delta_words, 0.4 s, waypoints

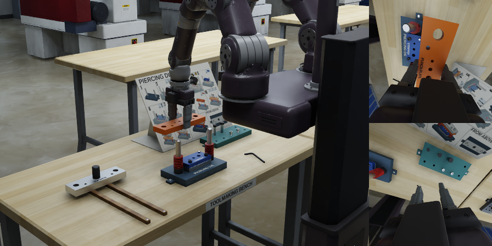R 174 550 1840, 0 100 0, 20 0 98, 42. L -18 568 1631, -1 100 0, -72 0 69, 58. Base. Camera 736, 0 33 94, 100 0 0

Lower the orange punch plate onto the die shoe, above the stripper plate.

R left 1 L right 5 away 6 tipaway 0 close 10 B500500500
